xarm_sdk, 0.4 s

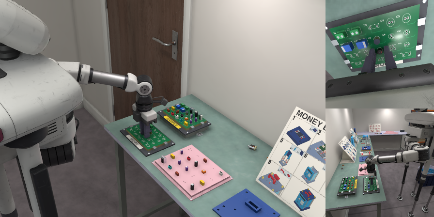R 701 140 29, 0 0 -100, -15 -99 0, 21. Base. Camera -142 -839 953, 59 61 -53, 72 -69 1
arm.set_servo_cartesian([701.5, 139.8, 29.0, 179.7, 0.1, -8.9])
arm.set_gripper_position(160)
base.move(0.0, 0.0, 0.0)

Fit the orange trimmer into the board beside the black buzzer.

arm.set_servo_cartesian([701.5, 139.7, 34.1, 179.7, 0.1, -8.9])
arm.set_gripper_position(121)
base.move(-0.1, -0.1, 0.0)
